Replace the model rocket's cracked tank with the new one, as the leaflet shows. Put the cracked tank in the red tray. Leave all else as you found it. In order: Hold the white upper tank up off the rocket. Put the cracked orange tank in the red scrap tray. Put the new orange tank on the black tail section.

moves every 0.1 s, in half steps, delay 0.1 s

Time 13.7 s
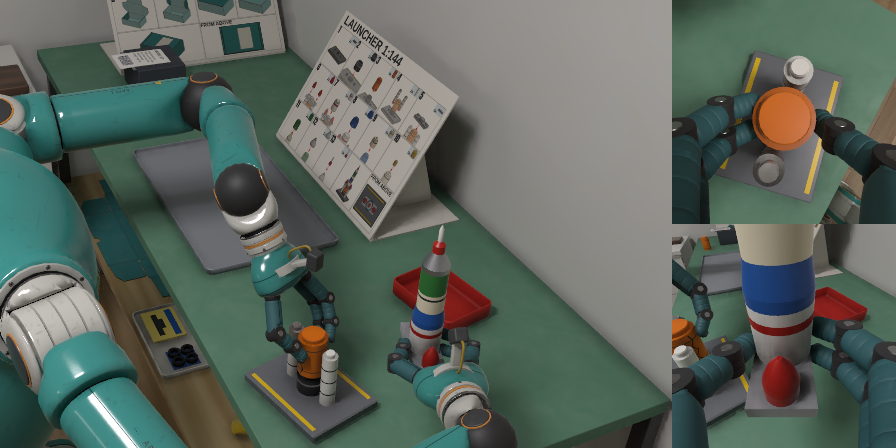C534 R540705487483525595599500517036t500472645i512526646m488525646e483706401 L502716501544584468442500419035t500527645i512475646m488475647e457671592

L503424503
L506430505500498500500
L518450519500494500500
L534472534500490500500
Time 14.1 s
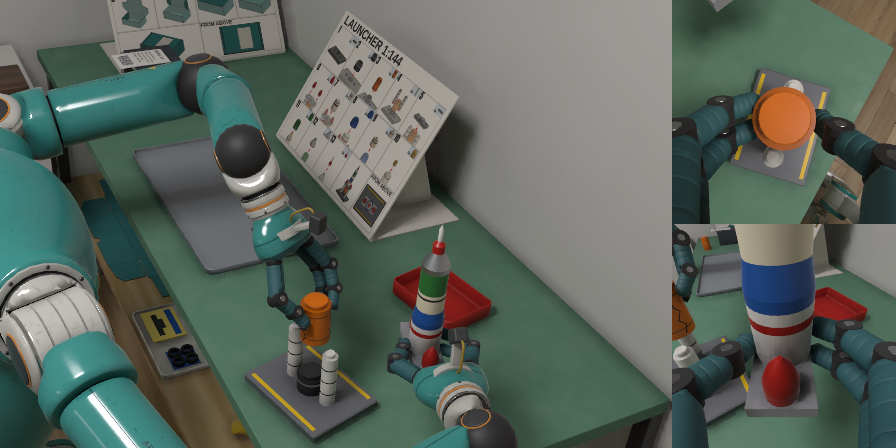C534 R540705487483525595599500517036t500472645i512526646m488525646e483706401 L503701502544584468442500419035t500527645i512475646m488475647e456663591

L552492553500484500500
L567502566500480500500
L575512573500478500500
L578520575500476500500
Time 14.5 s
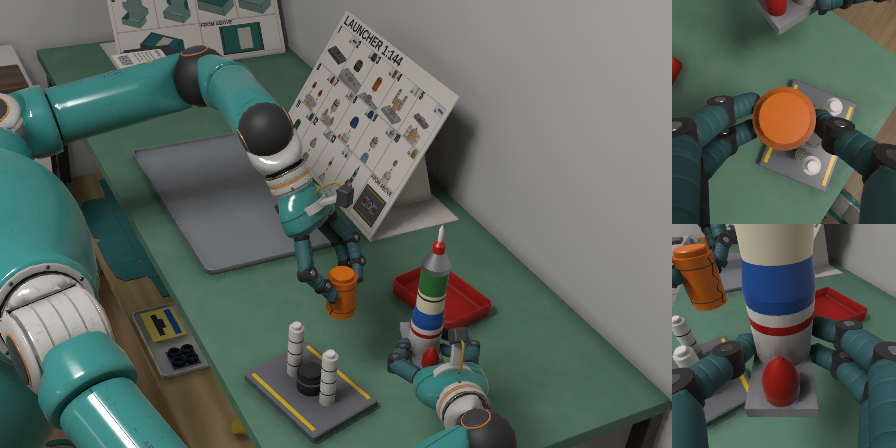C534 R540705487483525595599500517036t500472645i512526646m488525646e483706401 L513698512547584473451500413035t500527645i512475646m488475647e455662595

L576530574500478500500
L573538574500478500500
L572540573501478498500
L572540570501478498500
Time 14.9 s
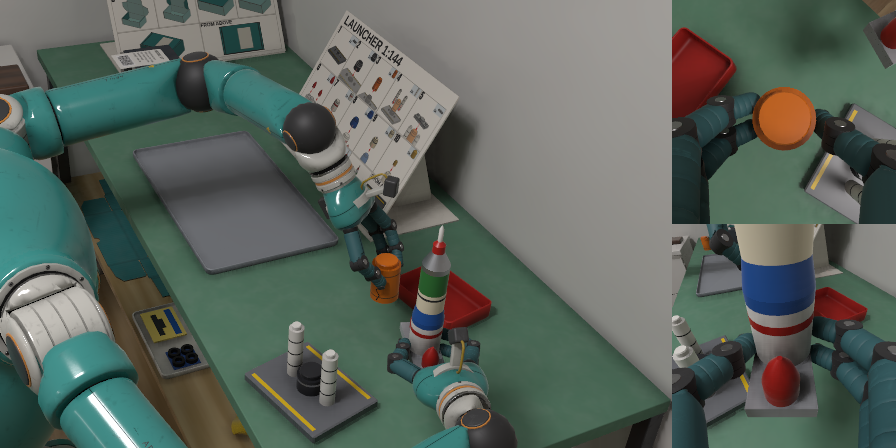C534 R540705487483525595599500517036t500472645i512526646m488525646e483706401 L530704529550584481466499406035t500527645i512475646m488475647e455666597

L572538570501478498500
L573534571501476498500
L572530570500478500500
L566526565500480500500
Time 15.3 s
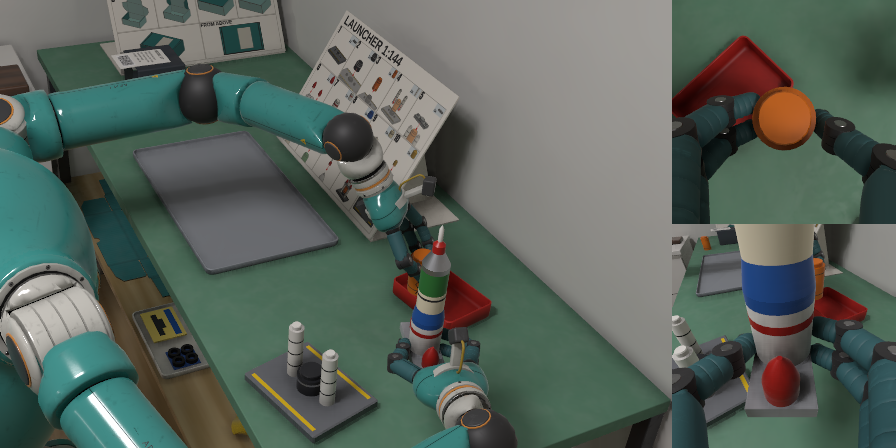C534 R540705487483525595599500517036t500472645i512526646m488525646e483706401 L545712544553584491482500402035t500527645i512475646m488475647e456671595

L550518549501484498500
L532510530500490497500
L515502513
L505500504501498498500
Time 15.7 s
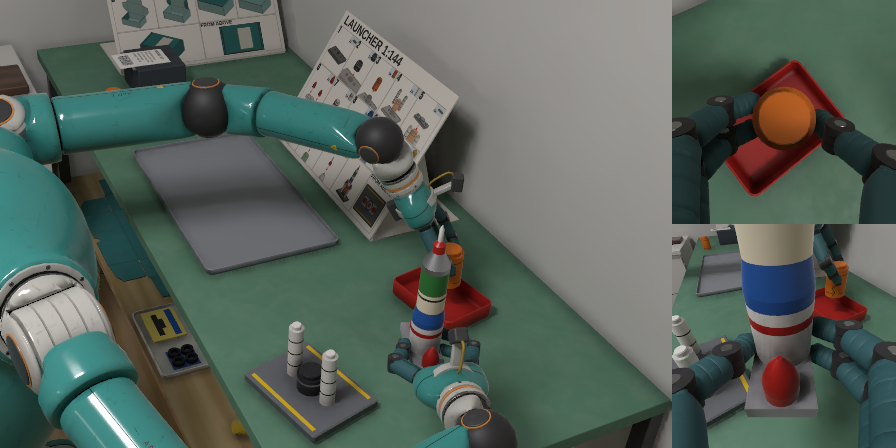C534 R540705487483525595599500517036t500472645i512526646m488525646e483706401 L557717555554584496494500400035t500527645i512475646m488475647e458673590

L500498500
hold
hold
hold
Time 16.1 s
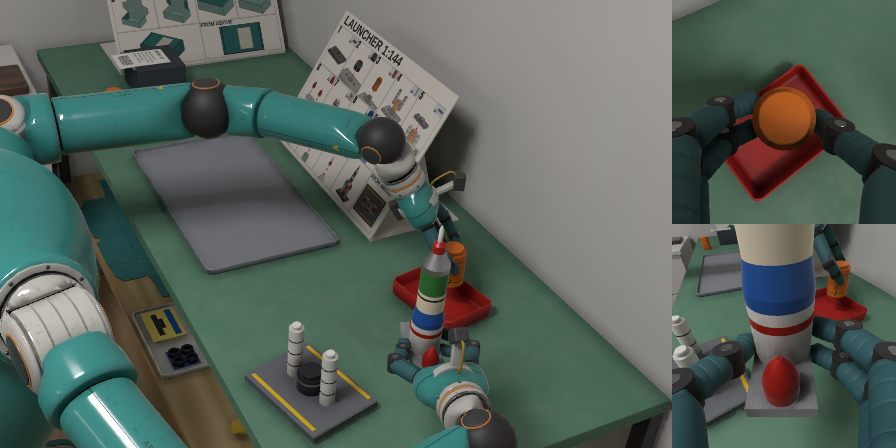C534 R540705487483525595599500517036t500472645i512526646m488525646e483706401 L557717556554584497495500400035t500527645i512475646m488475647e458673590

L495516503
L489534506
L491548508
L495550503
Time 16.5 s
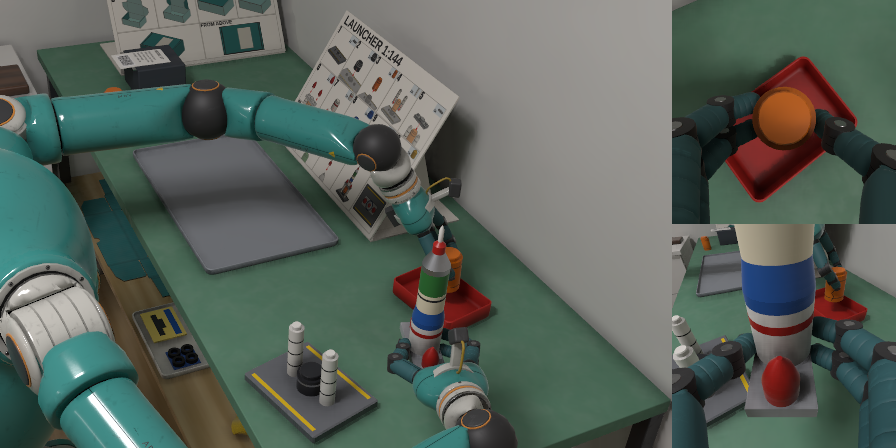C534 R540705487483525595599500517036t500472645i512526646m488525646e483706401 L556721557555584498495500400035t500527645i512475646m488475647e458675592

L497540500
L498526499
L500512500
hold
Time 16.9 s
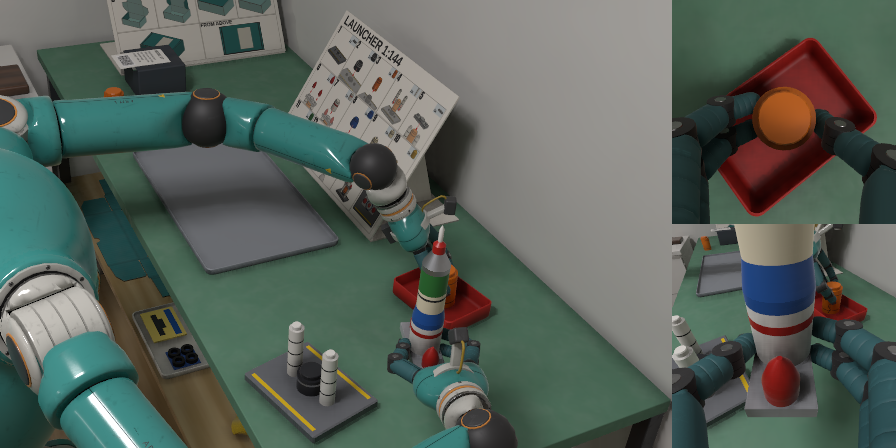C534 R540705487483525595599500517036t500472645i512526646m488525646e483706401 L555729557554584497495500400035t500527645i512475646m488475647e457680593

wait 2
Lt500495499i500504499m500504499
Lt500499500i500501500m500501500
Lt500502500i500498500m500498500
Lt500503500i500497500m500497500
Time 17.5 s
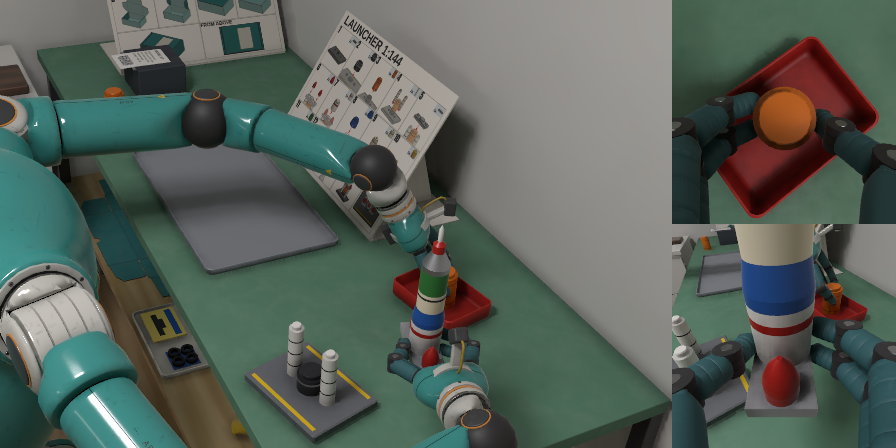C534 R540705487483525595599500517036t500472645i512526646m488525646e483706401 L555729557554584497495500400037t500528646i512475647m488474647e457680593

Lt500503500i500496500m500496500
Lt500504500i500495500m500495500
hold
Lm500498500
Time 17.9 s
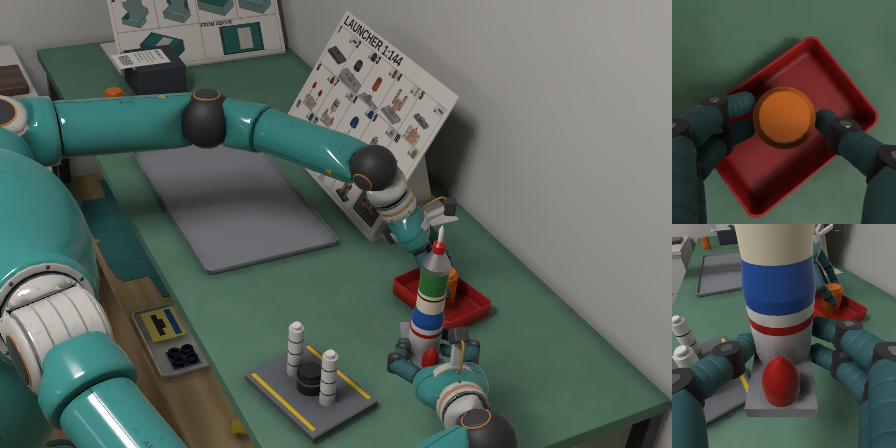C534 R540705487483525595599500517036t500472645i512526646m488525646e483706401 L555729557554584497495500400045t500532646i512470647m488470647e457680593

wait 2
L500490500t500504500i500495500m500496500
L500472500
L500450500m500496500
L499432502
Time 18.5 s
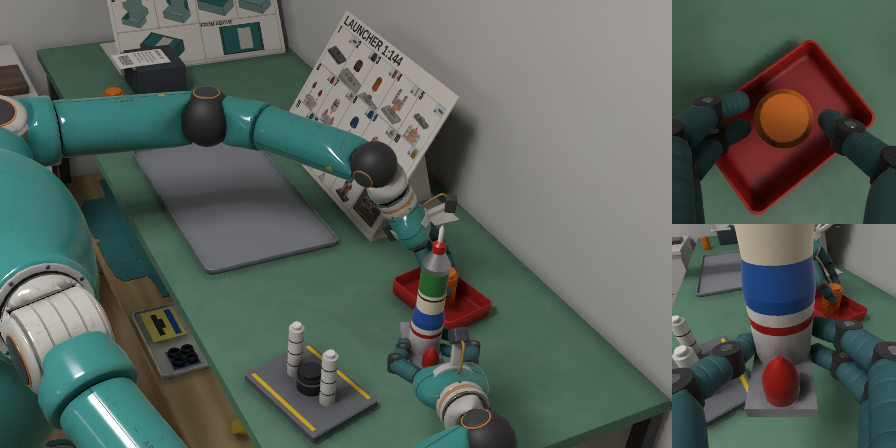C534 R540705487483525595599500517036t500472645i512526646m488525646e483706401 L555726557554584497495500400053t500536646i512466647m488466647e457679593

L491432508
L481448518
L466468534500498503500
L447484552499496502500
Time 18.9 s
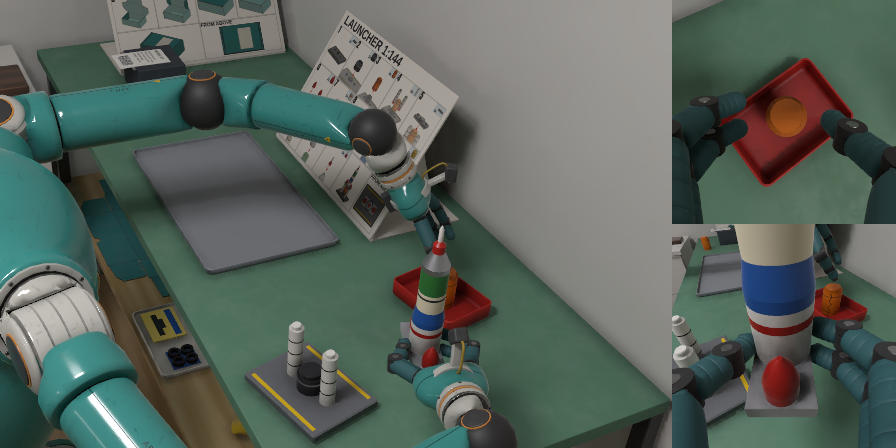C534 R540705487483525595599500517036t500472645i512526646m488525646e483706401 L553713559554584498495500400056t500537646i512464647m488464647e456672595

L431496564499496502500
L423500574500496503500
L422500575499496504500
L422500575499496504500
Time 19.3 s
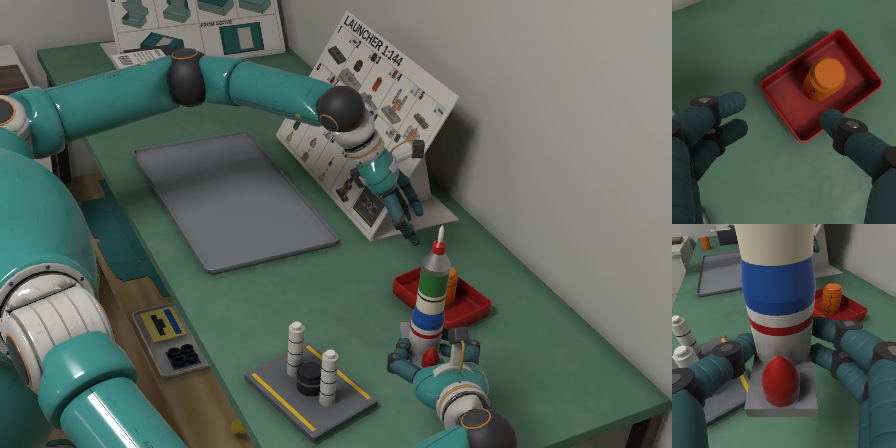C534 R540705487483525595599500517036t500472645i512526646m488525646e483706401 L540711572554584499498500400056t500537646i512464647m488464647e446670613

L420500574499496504500e425490575
L420500574500496503500
L422500575500496503500
L422498575499496504500
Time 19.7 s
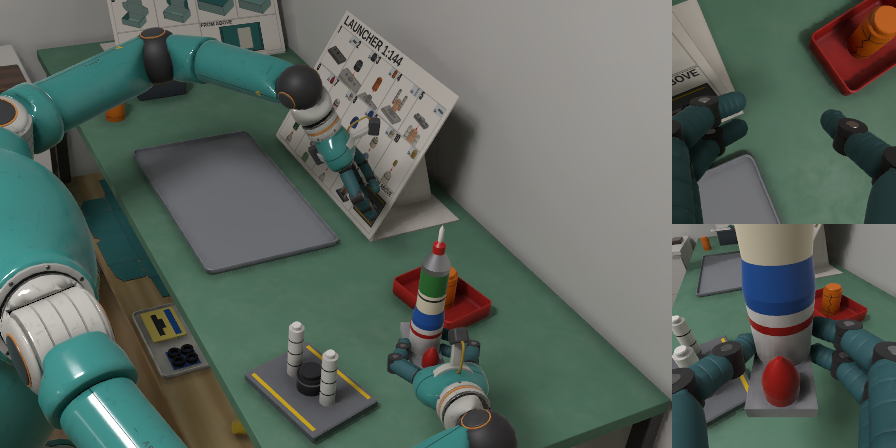C534 R540705487483525595599500517036t500472645i512526646m488525646e483706401 L523711588552585500501500400056t500537646i512464647m488464647e430669629

L422498575499496504500
L420498574499496504500
L422498575500496503500
L422498575500496503500
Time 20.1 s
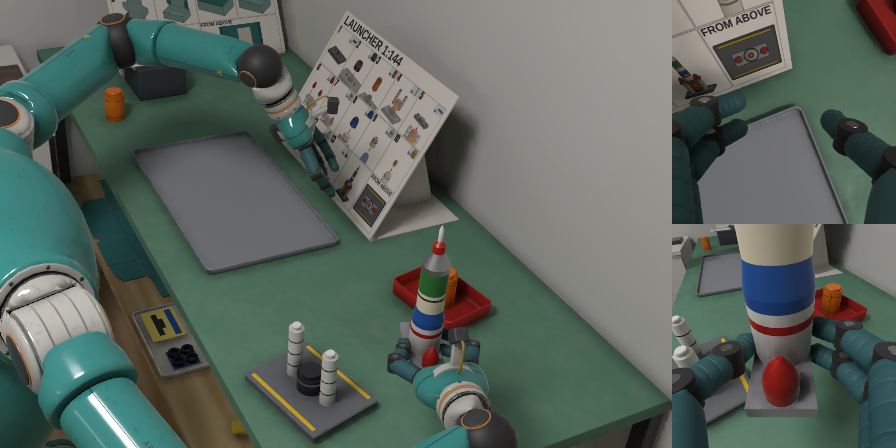C534 R540705487483525595599500517036t500472645i512526646m488525646e483706401 L505710604550586501504499400056t500537646i512464647m488464647e411668640

L422498575500496503500
L422498575499496504500e400478514
L422498575499496504500
L420498574500496503500
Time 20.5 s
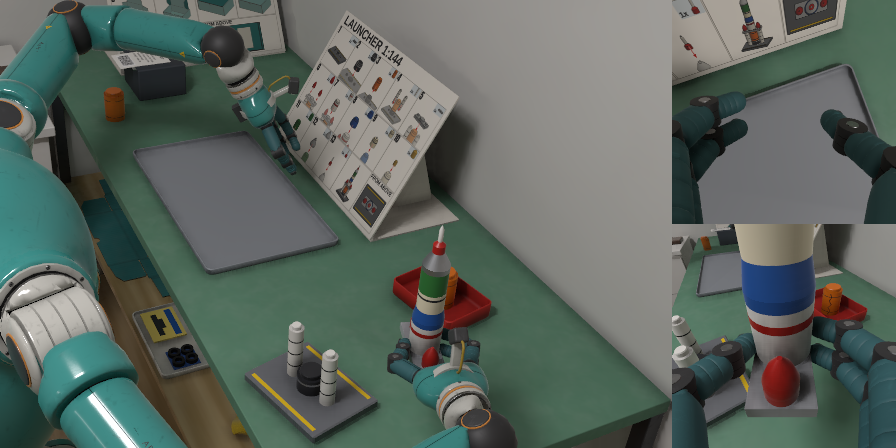C534 R540705487483525595599500517036t500472645i512526646m488525646e483706401 L488710620549587503507499400056t500537646i512464647m488464647e390665645

L420498574500496503500
L422498575500496503500
L422498575500496503500
L422498575500496503500
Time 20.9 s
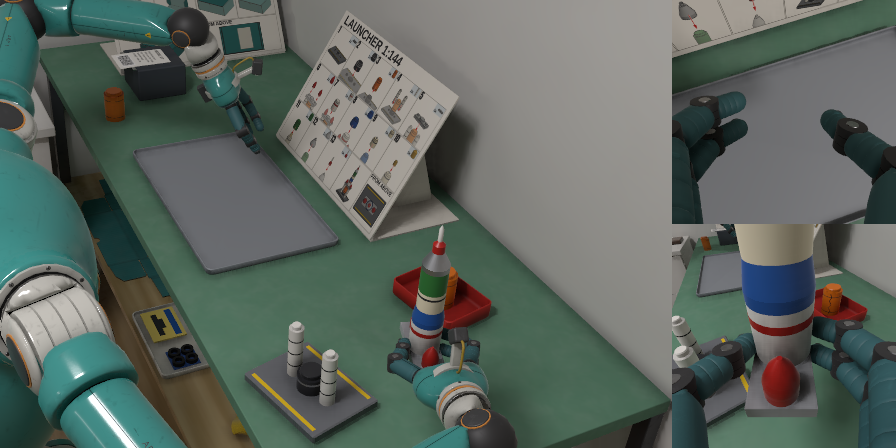C534 R540705487483525595599500517036t500472645i512526646m488525646e483706401 L471710636547588504510499401056t500537646i512464647m488464647e369660644

L420498577500496503500
L420498577500496503500
L419498575500494503500
L420498574500494503500
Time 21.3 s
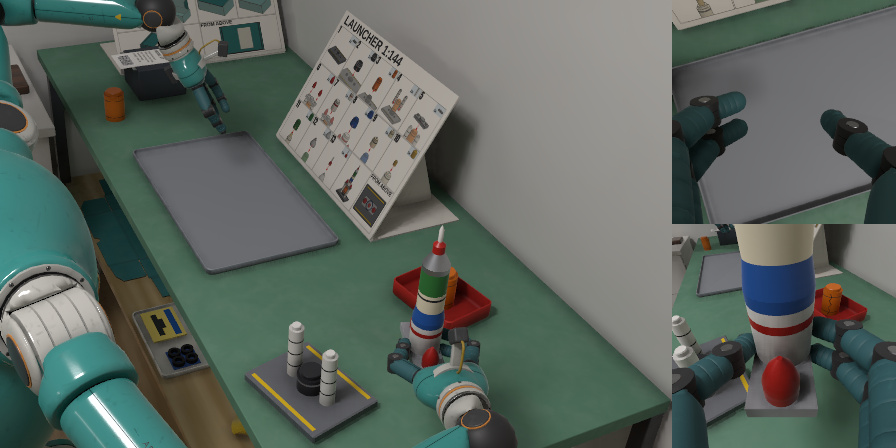C534 R540705487483525595599500517036t500472645i512526646m488525646e483706401 L454709652546589505513499401056t500537646i512464647m488464647e353655638

L423498574500496503500e459492477
L422498575499496504500e465500483
L422498575500496503500
L420500574500496503500
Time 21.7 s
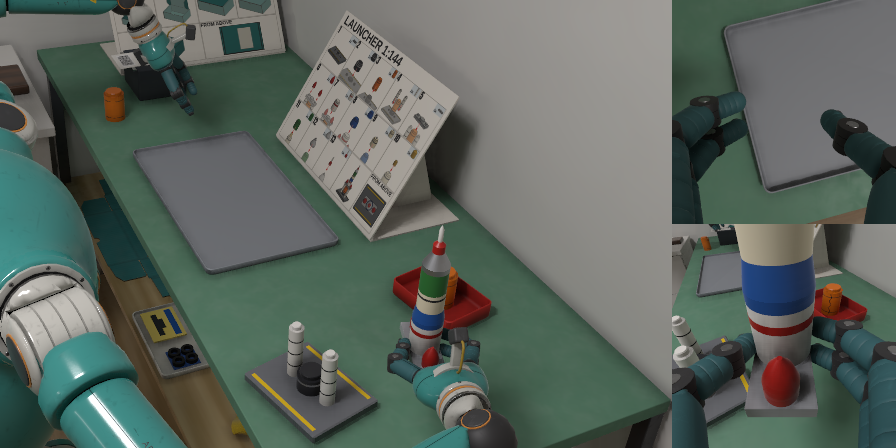C534 R540705487483525595599500517036t500472645i512526646m488525646e483706401 L437709668544590507516499401056t500537646i512464647m488464647e344653633

L420502574500496503500
L420502574500496503500
L420506574502496504500
L422512575502496504500
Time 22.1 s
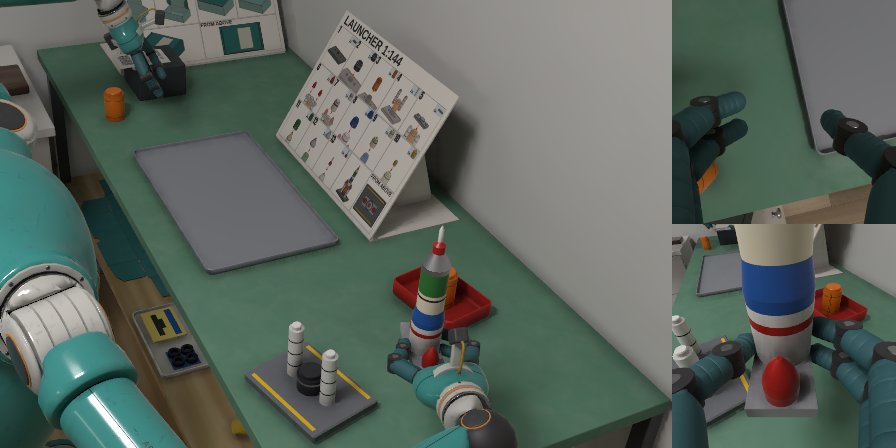C534 R540705487483525595599500517036t500472645i512526646m488525646e483706401 L419709684542590508519499402056t500537646i512464647m488464647e339652630

L426518571500494503500
L430524566500494503500
L442524555
L459520538500498503500
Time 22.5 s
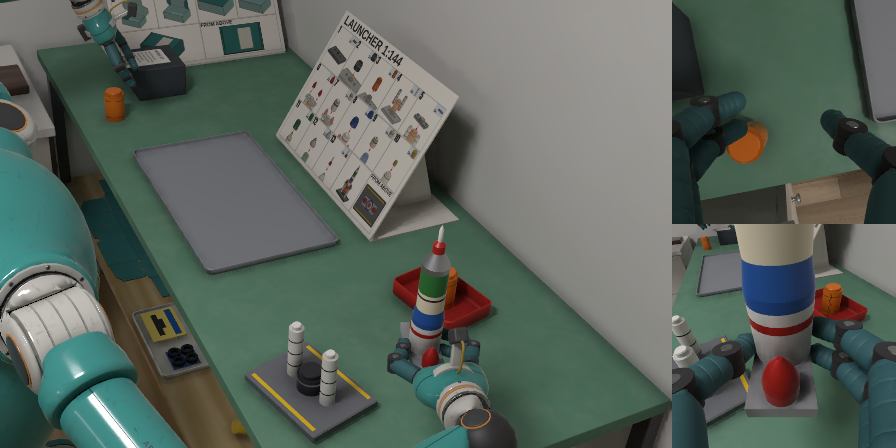C534 R540705487483525595599500517036t500472645i512526646m488525646e483706401 L403712699540591509523500403056t500537646i512464647m488464647e340653631

L479514521
L491506508
hold
L500500500
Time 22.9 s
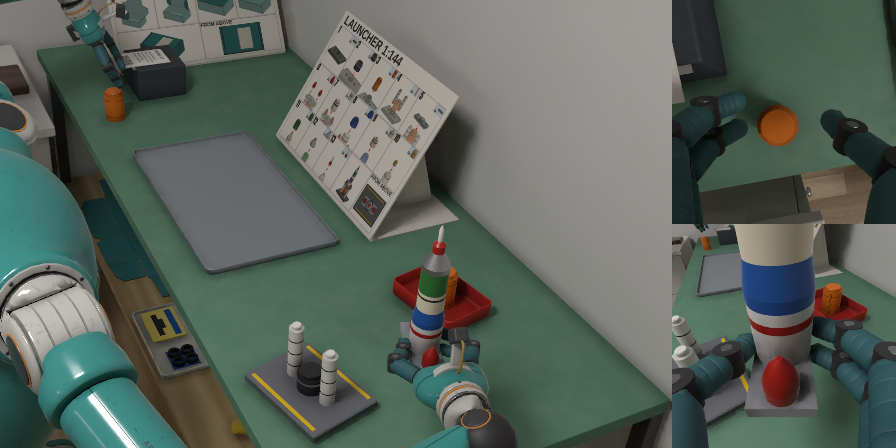C534 R540705487483525595599500517036t500472645i512526646m488525646e483706401 L397715705539592509523500403056t500537646i512464647m488464647e342654632

hold
L496506502
L486514501e493508499
L482524503
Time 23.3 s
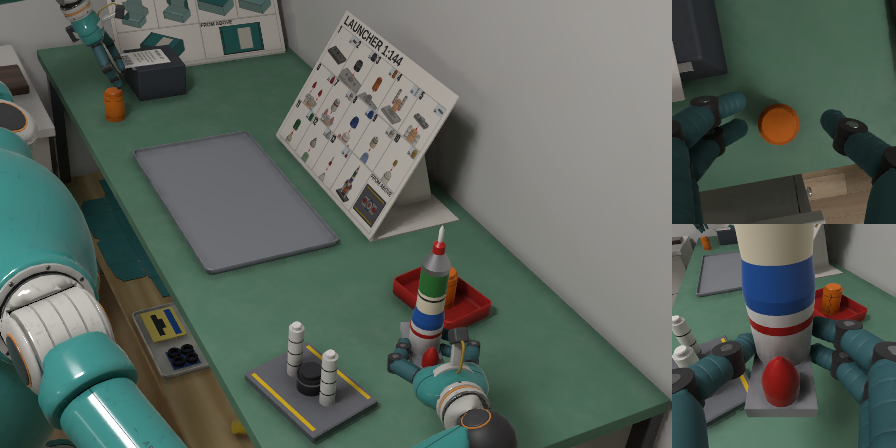C534 R540705487483525595599500517036t500472645i512526646m488525646e483706401 L396716705539592509523500403056t500537646i512464647m488464647e342654632

L487538502
L493548502
L499550502
L500542500t500498500i500501500m500502500
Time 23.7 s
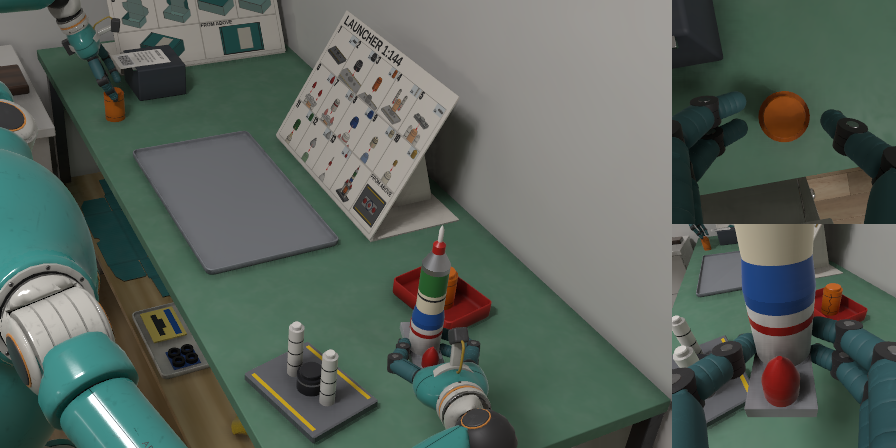C534 R540705487483525595599500517036t500472645i512526646m488525646e483706401 L394725706539592509524500403056t500537646i512464647m488464647e342656633

L501534498t500494499i500504499m500504499
L500522500t500498500i500501500m500501500
Lt500495499i500504499m500504499
Lt500501500i500501500m500501500
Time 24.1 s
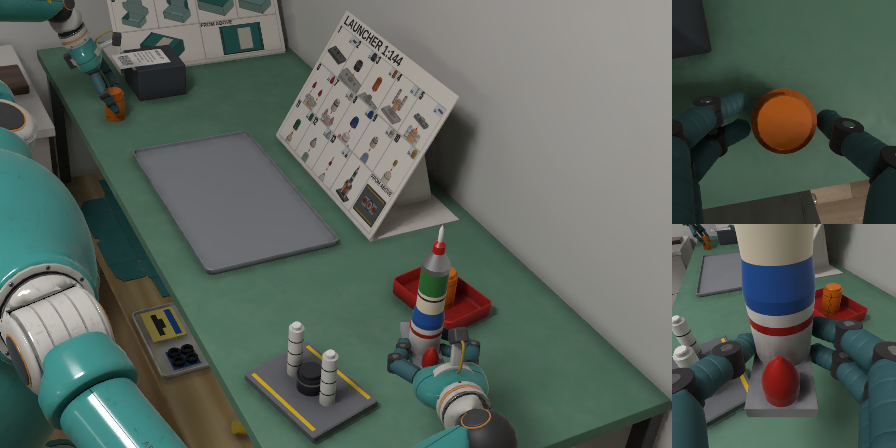C534 R540705487483525595599500517036t500472645i512526646m488525646e483706401 L394731705539592509523500403050t500533645i512466646m488466646e343657634

Lt500497500i500503500m500504500
Lt500496501i500504501m500504501
Lm500504501
Lt500495500i500504500m500505500
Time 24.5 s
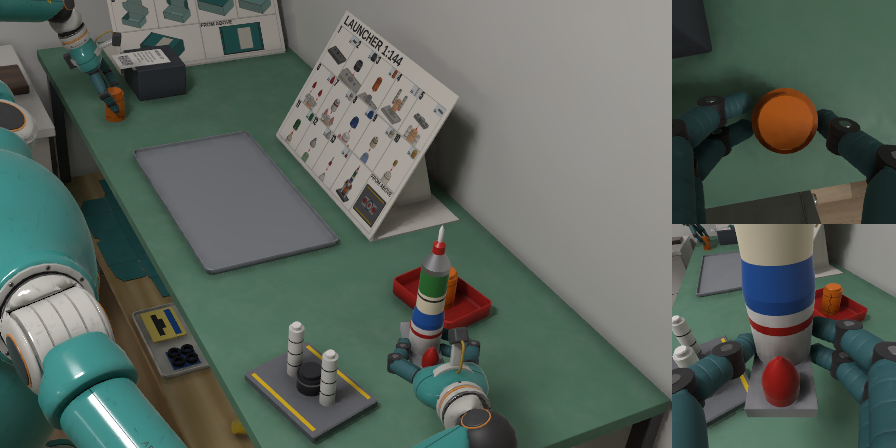C534 R540705487483525595599500517036t500472645i512526646m488525646e483706401 L394731705539592509523500403043t500530646i512470647m488470647e343657634

Lt500495500i500505500m500505500
Lt500494500i500505500m500506500
Lt500500499i500505500m500501500
Lt500497499i500502500m500503499
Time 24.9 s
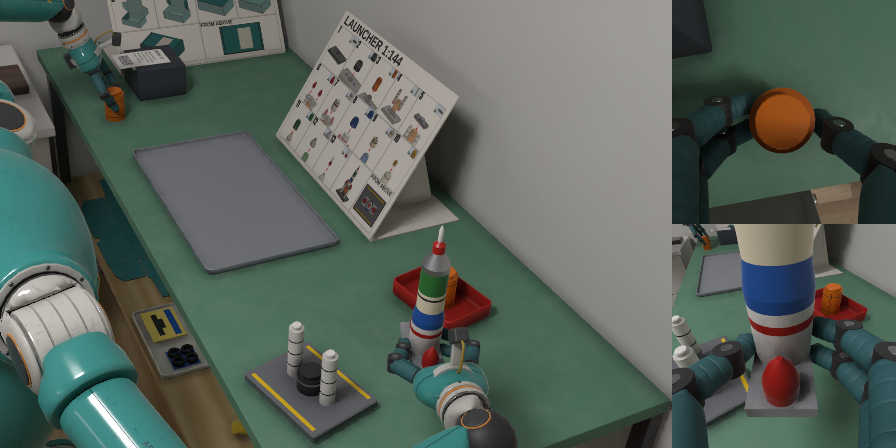C534 R540705487483525595599500517036t500472645i512526646m488525646e483706401 L394731705539592509523500403036t500526646i512473647m488473647e343657634

Lt500492497i500504498m500505498
Lt500488497i500506498m500508498
hold
L500496500m500508498
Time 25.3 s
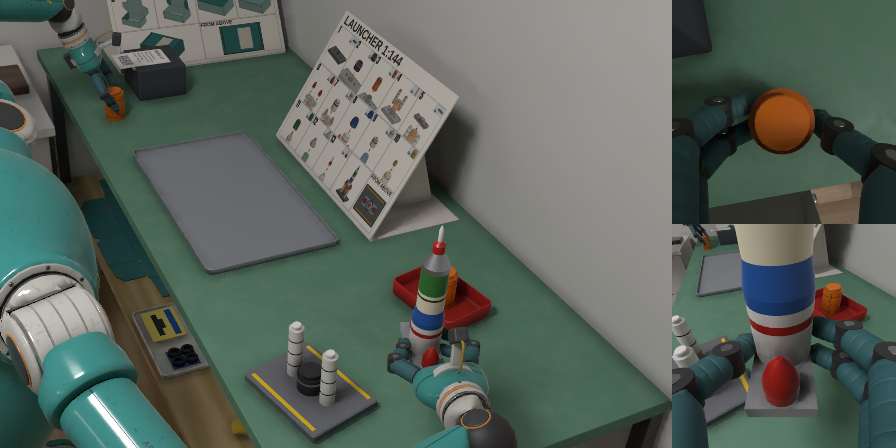C534 R540705487483525595599500517036t500472645i512526646m488525646e483706401 L394731705539592509523500403035t500526645i512474646m488474647e343657634

L500482500i500507498
L500462500
L500438497
L502424494
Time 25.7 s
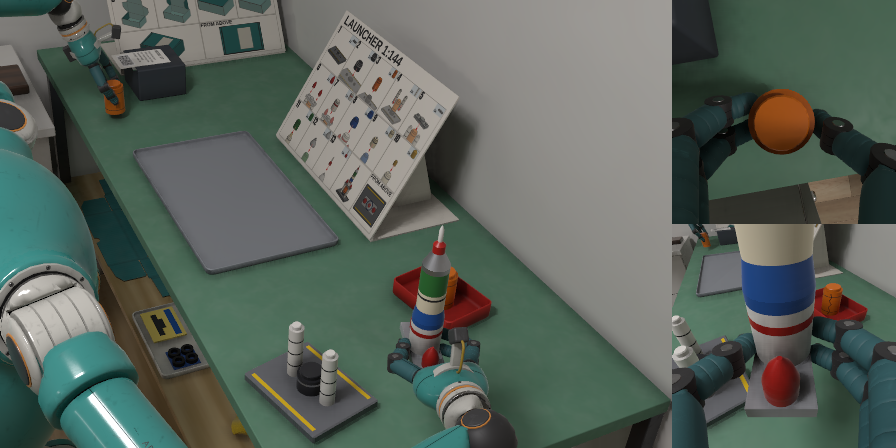C534 R540705487483525595599500517036t500472645i512526646m488525646e483706401 L394725705539592510524500403035t500525645i512474646m488474647e342656633

L511432481500502500500
L521450463500506500500
L532472438500508500500e471492478
L543484420498510499500e467492474
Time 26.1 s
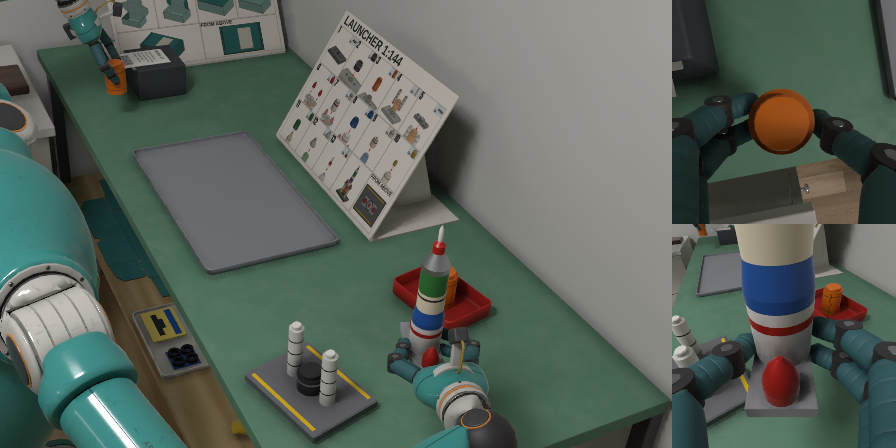C534 R540705487483525595599500517036t500472645i512526646m488525646e483706401 L397712700539592509521501402035t500525645i512474646m488474647e339653630

L549490410498512499500e471490475
L550494406500512500500e476488476
L550496403499512502500
L553492403498512499500
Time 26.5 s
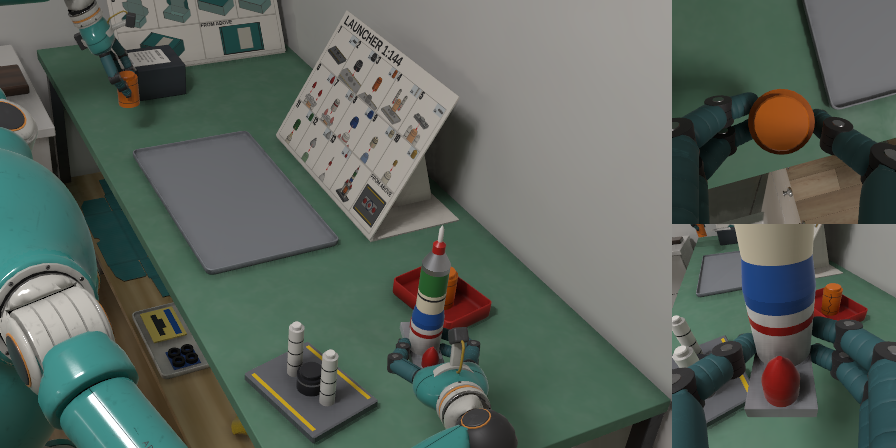C534 R540705487483525595599500517036t500472645i512526646m488525646e483706401 L408711680540592506513501401035t500525645i512474646m488474647e333651624

L551492404498512499500
L551494404498512499500
L551494404498512499500e501498498
L553492403498512499500e506502505
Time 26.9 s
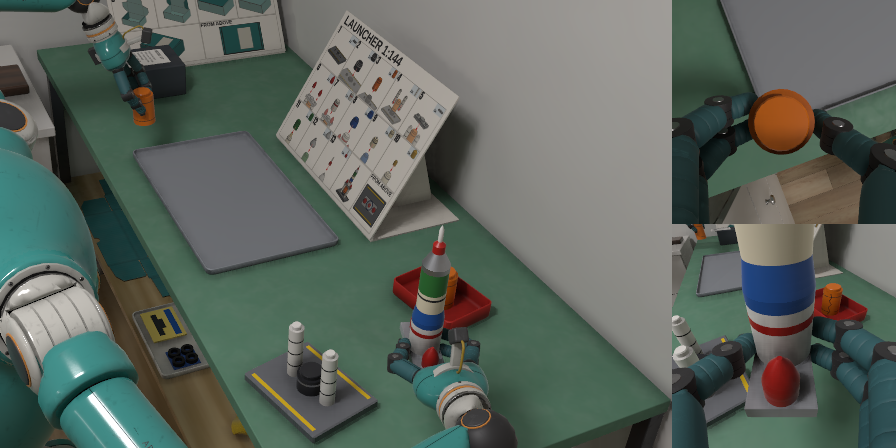C534 R540705487483525595599500517036t500472645i512526646m488525646e483706401 L419709659540592502505500400035t500525645i512474646m488474647e331648621

L551492404498512499500e512502510
L551494404500512500500
L551494404500512500500
L551494404497512500500
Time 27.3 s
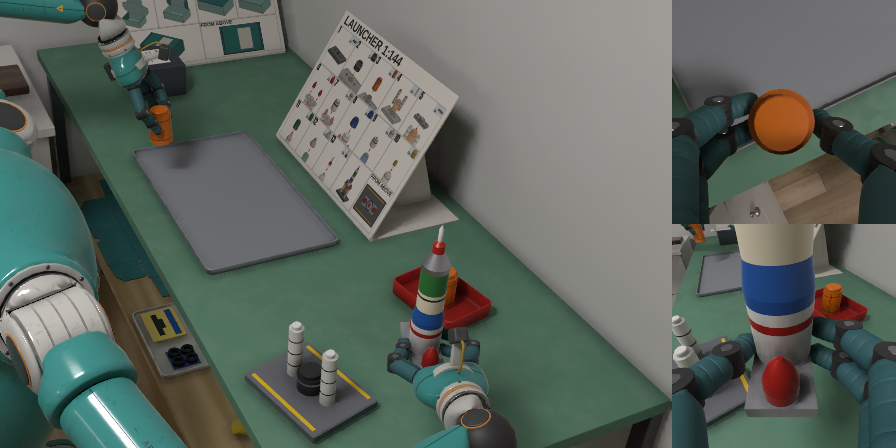C534 R540705487483525595599500517036t500472645i512526646m488525646e483706401 L430708638540592499496501400035t500525645i512474646m488474647e333648623

L551494404497512500500
L551494404498514499500
L553492403498514499500
L553492403498512499500
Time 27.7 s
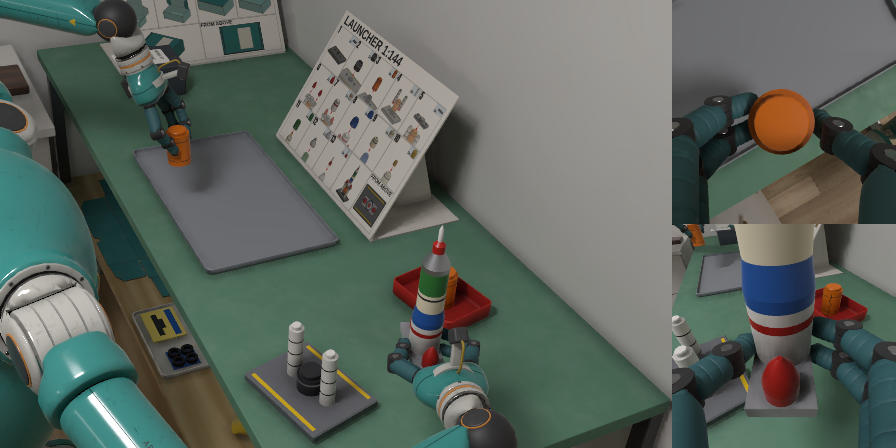C534 R540705487483525595599500517036t500472645i512526646m488525646e483706401 L441706618540592495486500401035t500525645i512474646m488474647e342649630

L551494404498512499500
L551494404500512500500
L551494404500512500500e633544541
L553494403497512500500e641532524
